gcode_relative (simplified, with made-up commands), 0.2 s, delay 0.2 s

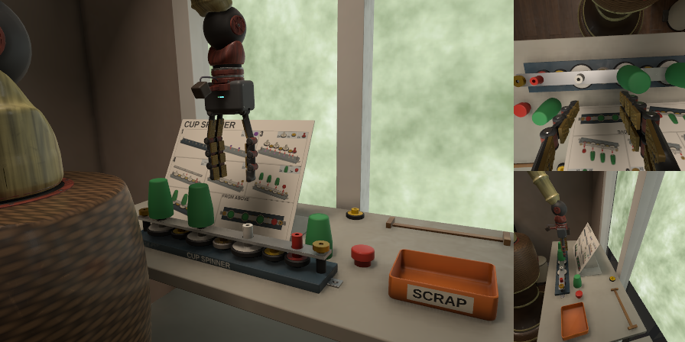R 384 -192 180, 0 -1 -100, 22 97 -1, 68. Camera -302 -488 338, 92 33 -21, 33 -94 -4

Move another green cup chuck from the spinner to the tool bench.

G91 G1 X-3.6 Y23.6 Z0.6
